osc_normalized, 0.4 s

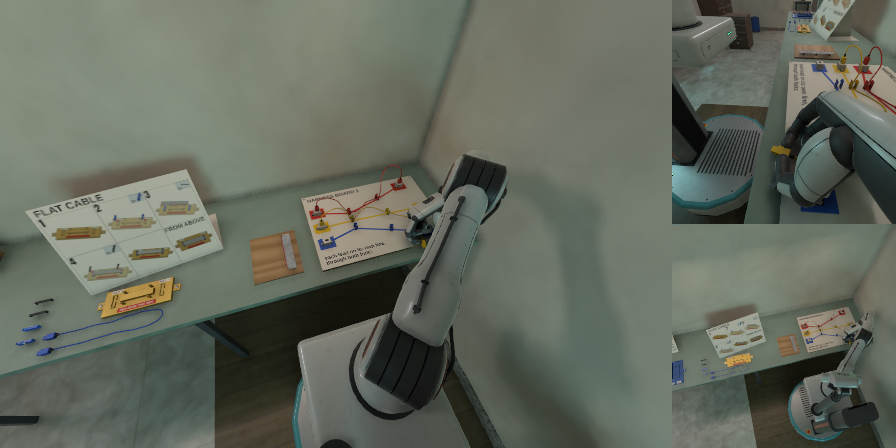R 410 -322 809, -53 12 -84, 23 97 0, 0, tips 25 51 154, 26 82 155, 9 62 92, -14 58 82, -30 58 74. Base. Camera 13 134 1580, 59 -18 -78, -29 -96 0

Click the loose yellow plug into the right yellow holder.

[0.031, 0.007, 0.134, 0.033, -0.180, 0.001, 1.00, -0.012, -0.050, 0.035, -0.012, 0.044, 0.032, 0.000, 0.008, -0.019, 0.002, 0.009, -0.014, -0.003, 0.006, -0.010, 0.000, 0.000, 0.000]
